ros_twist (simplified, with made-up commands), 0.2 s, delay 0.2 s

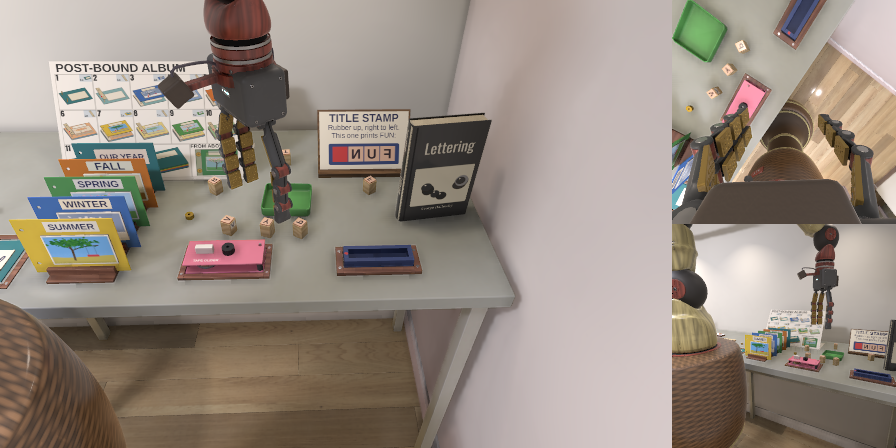R 402 -272 215, 0 -1 -100, -54 -84 0, 92. Base. Camera -5 -513 567, 71 23 -66, 32 -95 2

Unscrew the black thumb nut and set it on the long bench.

twist: {linear: {x: 0.029, y: 0.099, z: -0.070}, angular: {x: 0.02, y: 0.00, z: -1.35}}
gripper: {position: 0.038}
cmd_vel: {linear: {x: 0.000, y: 0.000}, angular: {z: 0.00}}
